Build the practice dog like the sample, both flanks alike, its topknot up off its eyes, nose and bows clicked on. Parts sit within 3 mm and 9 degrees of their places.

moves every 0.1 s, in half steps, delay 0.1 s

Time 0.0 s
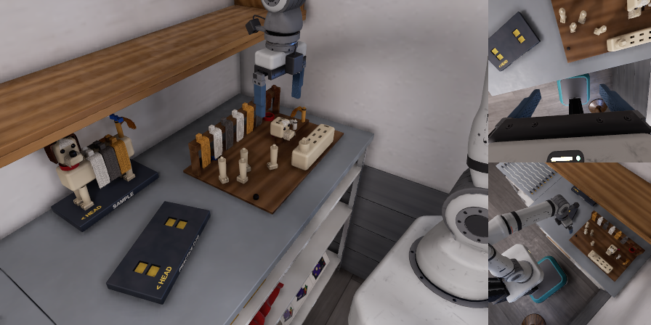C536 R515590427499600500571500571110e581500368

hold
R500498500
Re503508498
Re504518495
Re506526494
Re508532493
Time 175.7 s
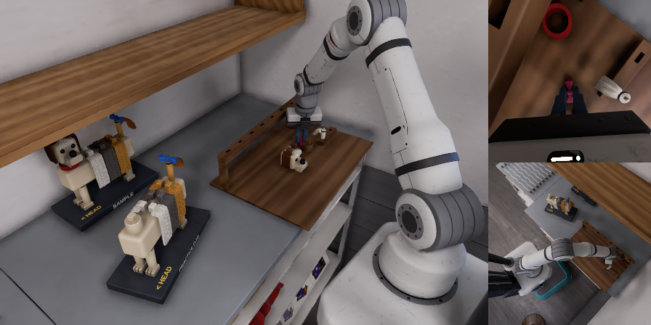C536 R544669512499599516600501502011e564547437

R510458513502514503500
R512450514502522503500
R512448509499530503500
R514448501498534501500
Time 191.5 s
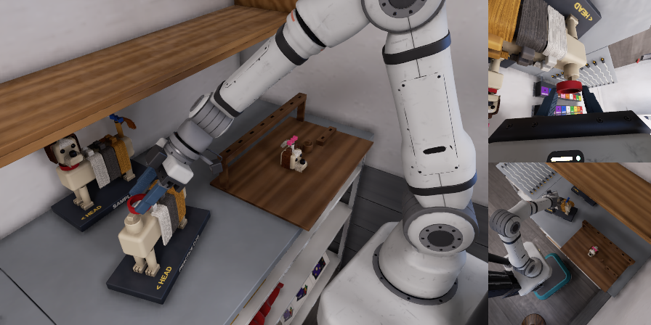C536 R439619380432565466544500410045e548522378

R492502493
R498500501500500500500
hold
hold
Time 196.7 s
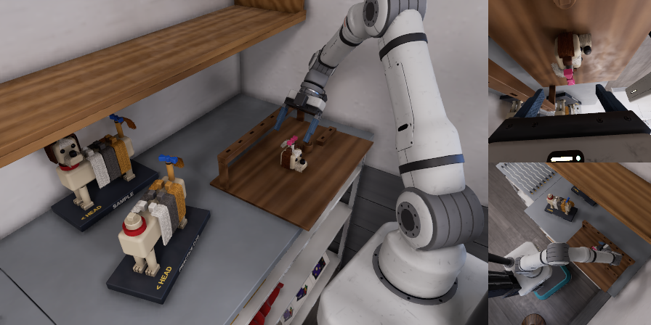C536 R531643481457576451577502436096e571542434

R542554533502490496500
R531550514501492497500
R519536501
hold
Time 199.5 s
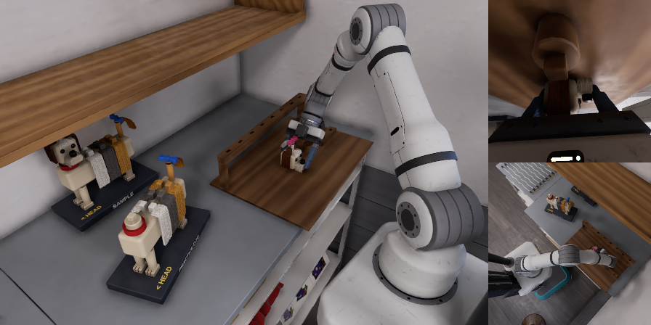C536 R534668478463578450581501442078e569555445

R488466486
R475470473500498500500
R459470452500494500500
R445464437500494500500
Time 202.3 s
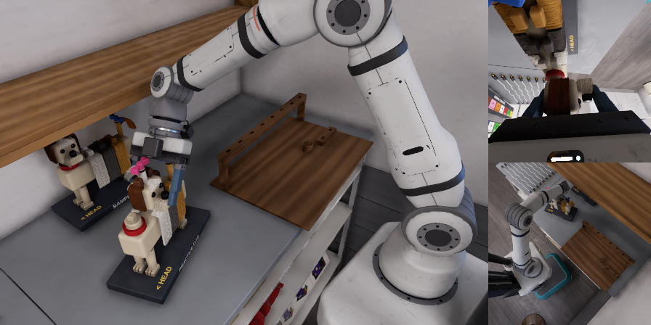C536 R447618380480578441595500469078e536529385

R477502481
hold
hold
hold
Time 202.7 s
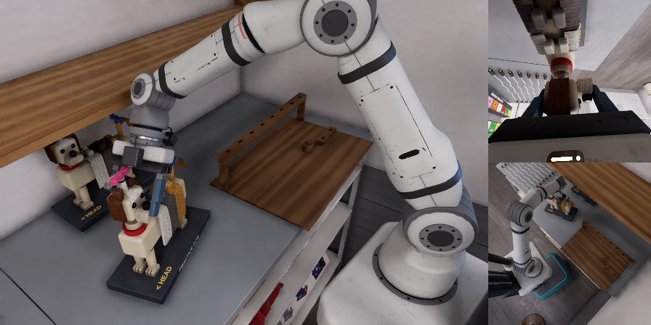C536 R441619375480578441595501470078e532531384

R498506501499500498500
R498514501
R498516501
R501512502
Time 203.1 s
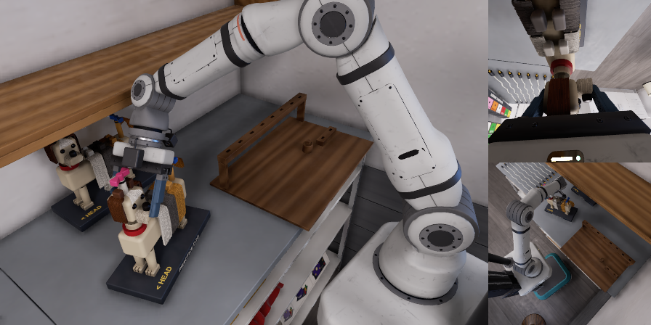C536 R440620375481578440595500470078e531532384

R503508501
R502510499
R500514500
R500514500
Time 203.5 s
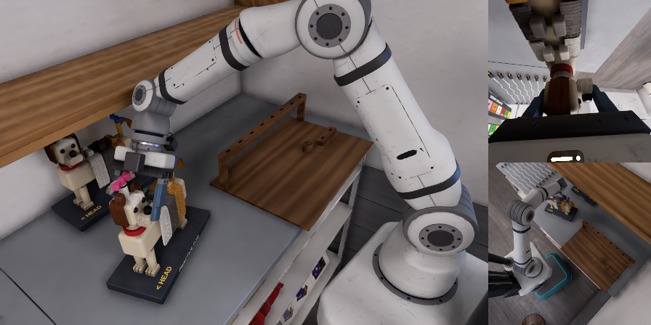C536 R441622375481578440595500470078e530532385

R500510500
hold
hold
R502500499500500500510
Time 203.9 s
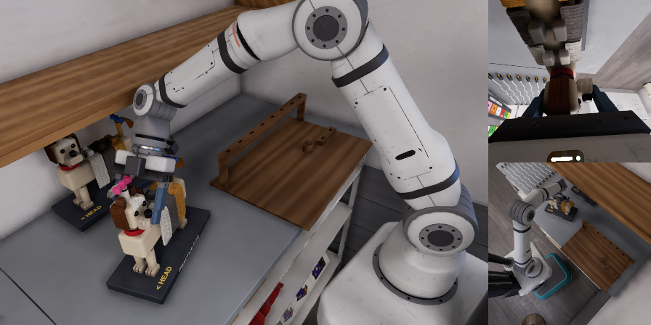C536 R440624375481578440595500470078e529533385

R502500499500500500508
hold
R500500500
R501492506
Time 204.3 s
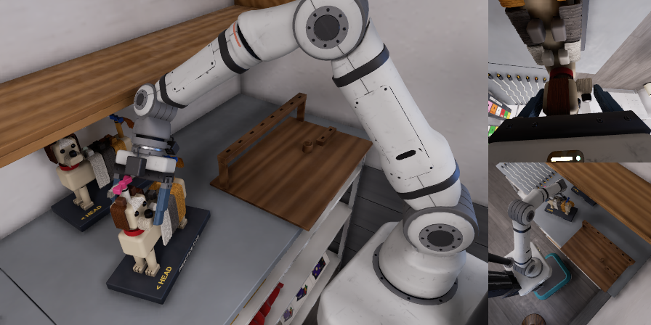C536 R441624375481578440595501470086e529533385

R506478518
R510460529
R512450537
R513450539500500500524
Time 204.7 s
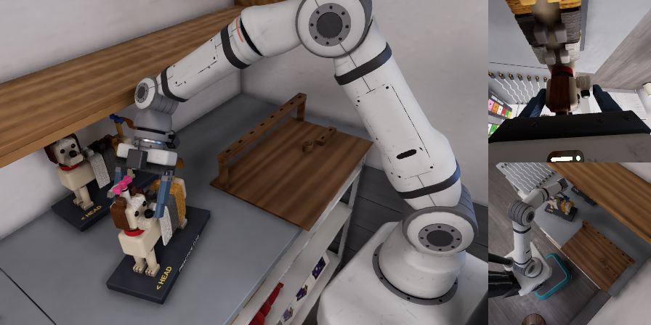C536 R442621378481578440595500470086e531532386

R516462539500498500500
R527480542503494501500
R544502548506486503500
R566518554509482504500
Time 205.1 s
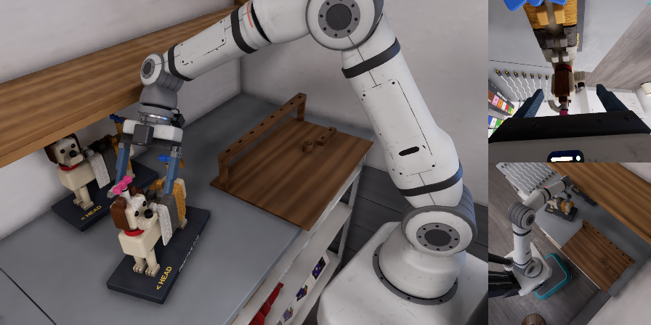C536 R445613387481578441596501471103e535530388

R584528558511478503500
R597534555511474503500
R600538553511472503500
R601540550511474503500
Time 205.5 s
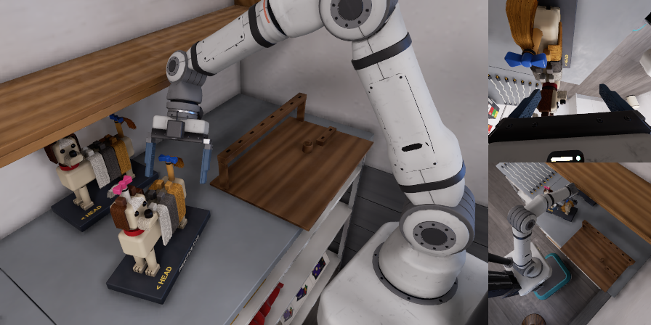C536 R461618398488582444599505486110e541528391

R601540550511474503500
R601540550513474502500
R601540550513472502500
R600540549511472503500
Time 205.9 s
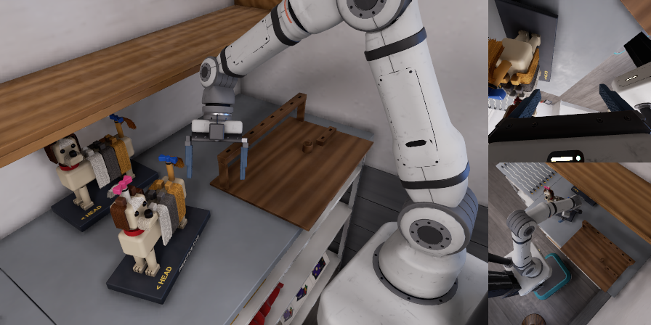C536 R481626409495586449600509505110e548525393

R601540550511474503500
R601540550513474502500
R599540551513474502500
R599540551513474502500
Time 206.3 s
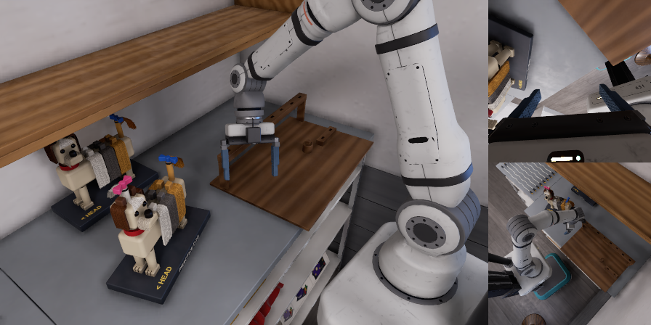C536 R501634419502589455597510524110e554524395

R599540551511474503500
R599540551511472503500
R599540551513472502500
R599540551513474502500
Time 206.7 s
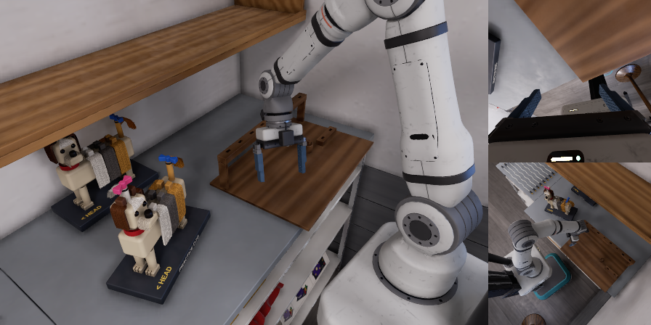C536 R521642430507593463590510542110e559523399

R599540551513474502500
R599540551513474502500
R597540552513474502500
R598540554513474502500
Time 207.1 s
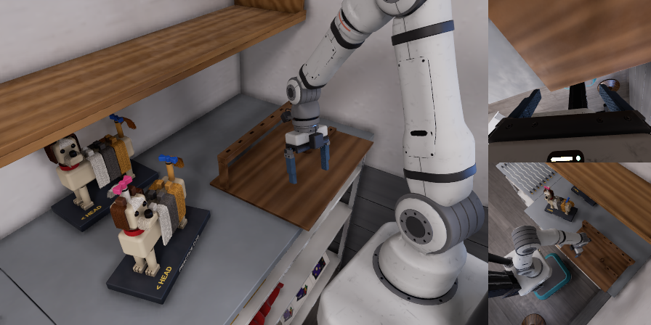C536 R542651441511595472581508559110e564524403

R600538553513474502500
R597538552513474502500
R594538550513474502500
R582532545512478500500
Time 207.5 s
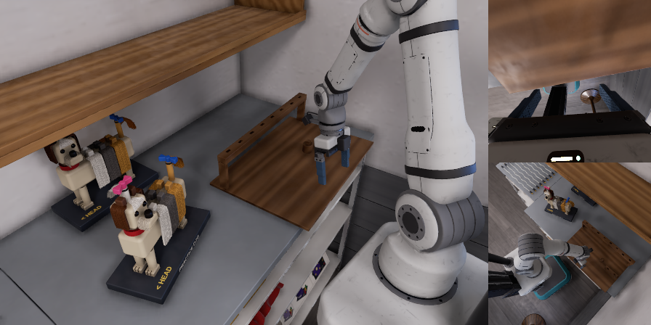C536 R562659451513598482569504573110e571526410

R562524536510482501500
R538516522507488500500
R518508511
hold
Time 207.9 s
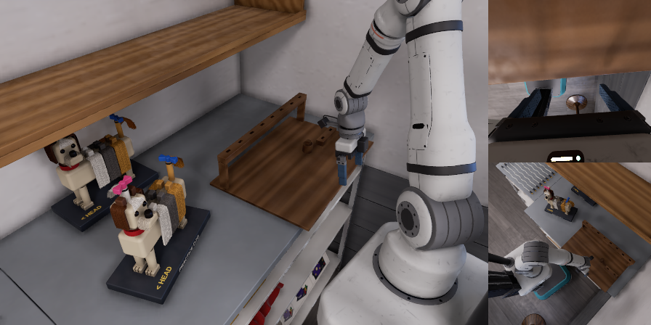C536 R575664458513599490558500581110e576528415

hold
hold
R500512500
R502524499
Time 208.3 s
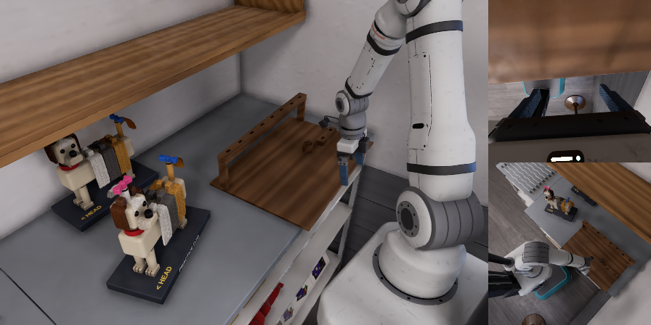C536 R576664459514599491558499581110e576528415

R503534498
R503534498
R497526502
R490514506
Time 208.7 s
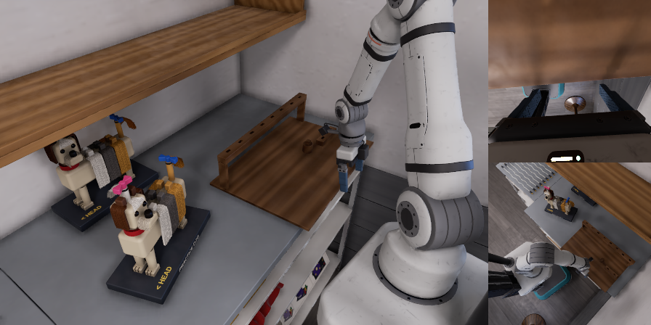C536 R576671459514599491558500581110e576531420

R484504512
R478500515501500502500
R472500523502500503500
R463500528503500505500
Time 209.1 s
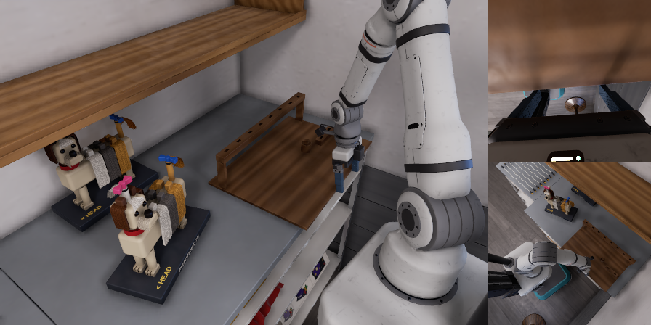C536 R573672461513599491558500581110e574532422

R455500533505500504500
R449500539505500504500
R447500540503500505500
R449500539503500505500
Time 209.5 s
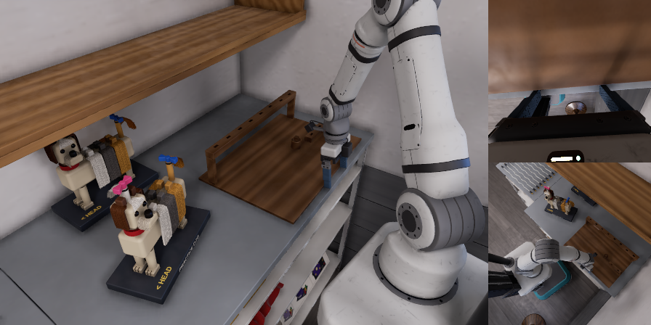C536 R564672467511599492558500581110e571534424

R454500536505500504500
R456500532505500504500
R465500527505500504500
R473500520
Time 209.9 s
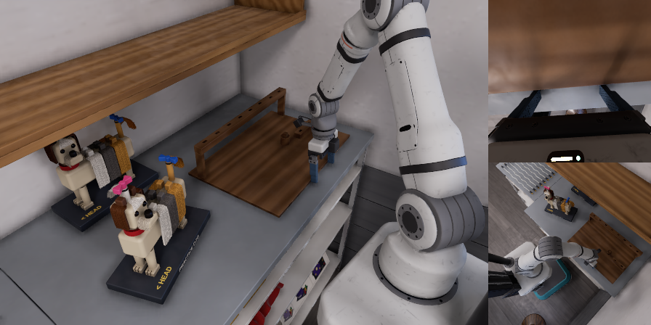C536 R556672473509599494558500581110e567536426

R484498512502500503500
hold
hold
hold
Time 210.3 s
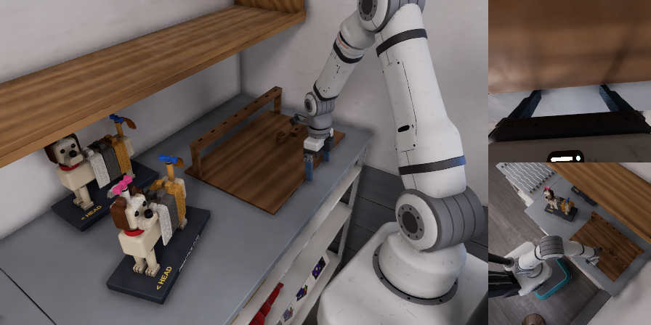C536 R553672475507600495559500581110e565537427

R503488498
R510472494
R511448491
R509426492
R509404492
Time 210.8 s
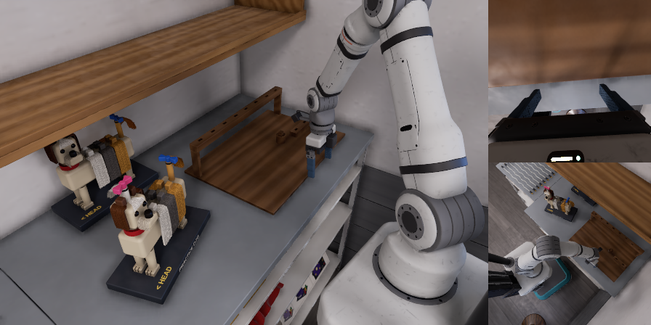C536 R555667474507600496558500581110e567534423

R513390490
R515384489
R515390489
R511412491
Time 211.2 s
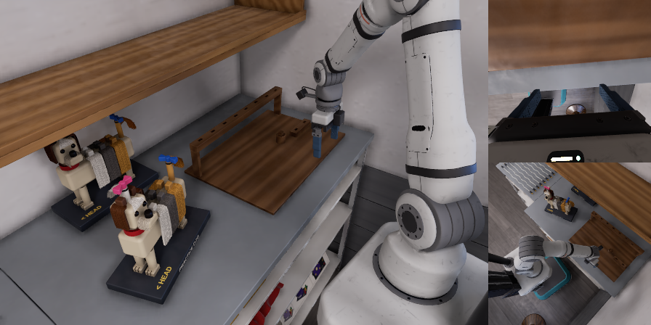C536 R557646472506600496558500581110e572524408

R508438493
R505468497
hold
hold
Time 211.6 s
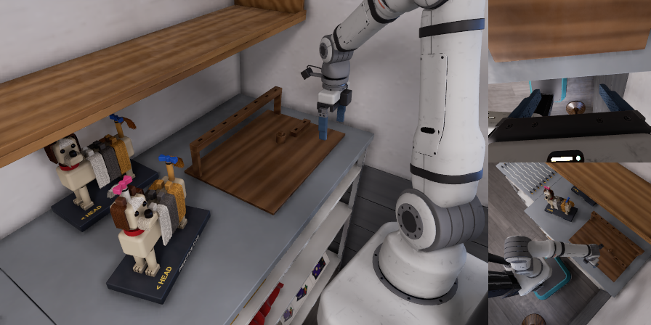C536 R559632470506600496558500581110e575520399

hold
hold
hold
hold
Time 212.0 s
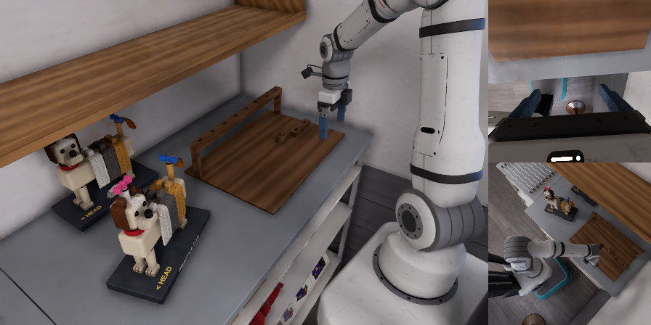C536 R559632471507600496558500581110e575520399

hold
hold
hold
hold
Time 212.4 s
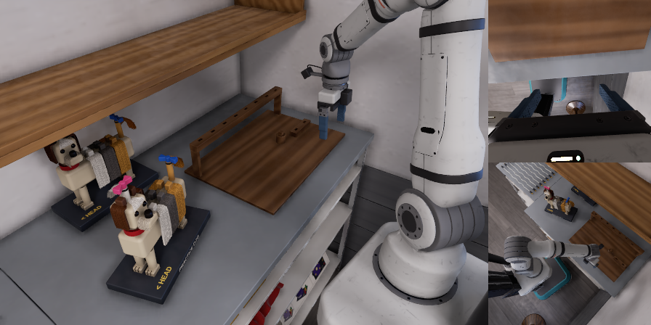C536 R559632471507600496558500581110e575520399

hold
hold
hold
hold
R500498500
done
